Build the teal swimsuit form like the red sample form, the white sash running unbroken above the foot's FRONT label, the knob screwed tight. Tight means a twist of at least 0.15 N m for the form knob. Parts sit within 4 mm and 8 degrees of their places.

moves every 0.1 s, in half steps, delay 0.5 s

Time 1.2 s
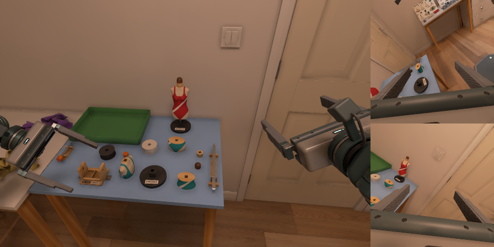C537 R559572357498528596591462513128e595551216 L424621359588546489471534411128e328642309

hold
hold
hold
hold
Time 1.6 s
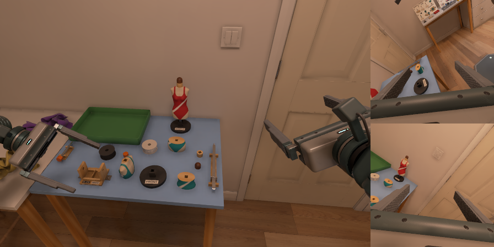C537 R559571357498528596591461513128e597551215 L424621359588546489471534411128e331642309

hold
hold
hold
R497494500
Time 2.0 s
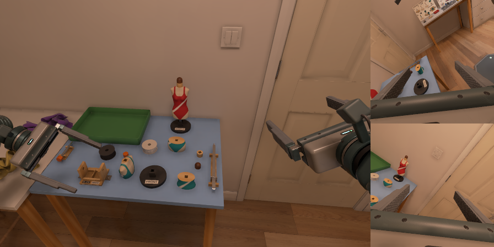C537 R560571357498528596591461513128e597551215 L425621359588546489471534411128e332642309

R495490503503498503500
R491482513508496507500e508506515
R487472521512492510500e511514520
R484462531517490514500e516518530
R477452538520486517500e523526538
R472444545523482522500e526532546
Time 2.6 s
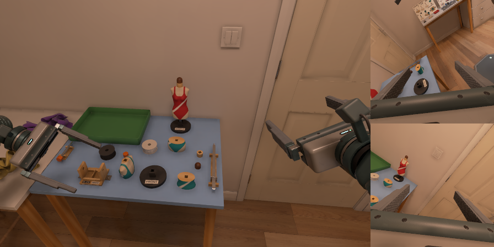C537 R560571357498528596591461513128e597551215 L425621359588546489471534411128e332642309

R465438549525478527500e528538556
R460434552526472528500e530544563
R454432553526468531500e531548572
R448434550526464531500e531556580
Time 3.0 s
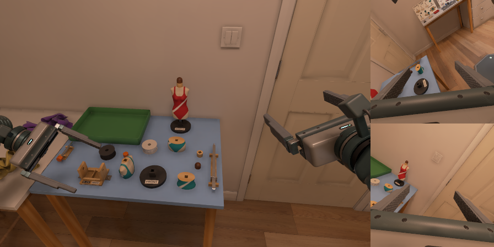C537 R558567361493522597593466515128e599553219 L425621359588546489471534411128e332642309

R441440550522458532500e530556587
R434450546519454530500e527562600
R429464545512450529500e525564606
R423482539507446525500
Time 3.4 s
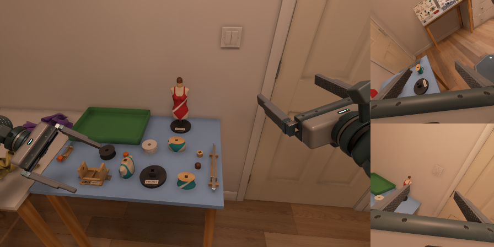C537 R553558369479508598595476522128e603558227 L425621359588546489471534411128e332642309

R419502538500444521500e513568620
R415526537491442516500e507568623
R412550537481442510500e500570632
R412578537472442502500e491570635
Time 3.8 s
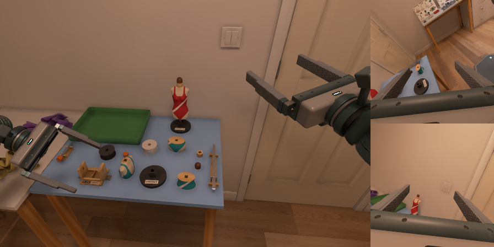C537 R546550376461493592592487538128e607564237 L425621359588546489471534411128e332642309

R413604539463446494500
R418630543455450488500
R424652545446458480500
R432672547439464473500
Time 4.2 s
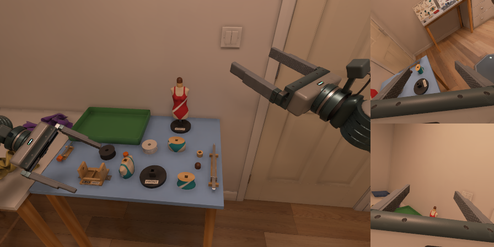C537 R534549383438486577578497562128e609574254 L425621359588546489471534411128e332642309

R441686550431472467500
R454696550426482460500
R465700549423492454500e434544628
R479698545423500449500e427536627
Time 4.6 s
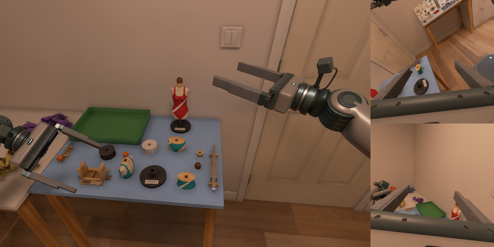C537 R521563389418497556556509582128e608584274 L425621359588546489471534411128e331642309

R493694542421508445500e421536622
R506684539424516442500e416534615
R517670533428524440500e414530608
R525652527433530437500e412524601
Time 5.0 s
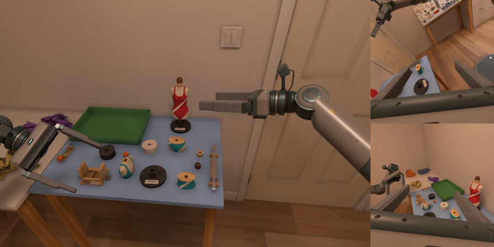C537 R511594398411530535544534583128e599595299 L425621359588546489471534411128e331642309

R531636522439536436500e413522591
R537616516444538436500e411516587
R538596511450540438500e415512577
R539576507456540441500e417512568
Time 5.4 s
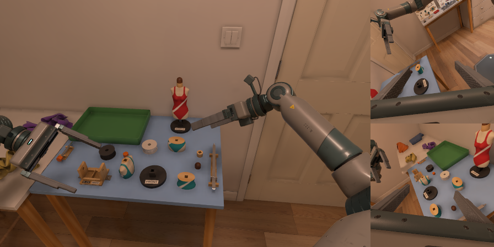C537 R510624405425563517558551563128e587600317 L425621359588546489471534411128e331642309

R537560503463540444500e424508561
R534544500469538447500e426508555
R528532498475534452500e434506546
R524522497481530457500e442508537
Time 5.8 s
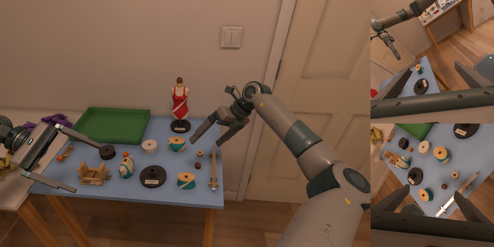C537 R515646409451587503583545534128e575603329 L425621359588546489471534411128e331642309

R520514496486526464500e450508531
R517508496488520471500
R512504495491516479500
R508502497495510485500
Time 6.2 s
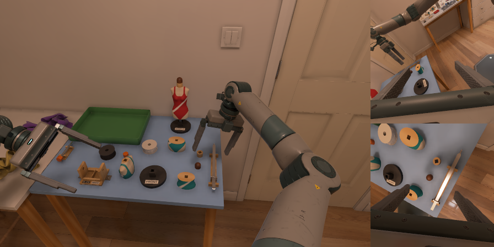C537 R520655410474596492596526510128e567604336 L425621359588546489471534411128e331642309

hold
hold
hold
hold
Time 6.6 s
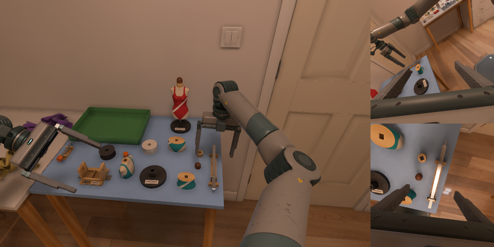C537 R524658409494599484600505493128e558605342 L425621359588546489471534411128e331642309

hold
hold
R498494496
hold
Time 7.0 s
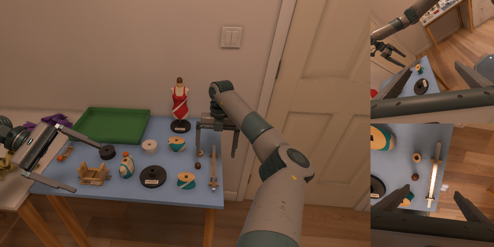C537 R524659409498598483599500490128e557605342 L425621359588546489471534411128e331642309

hold
R498496496
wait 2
R500512497500500500460
R500530497500500500460e497500503
R498554496500500500460
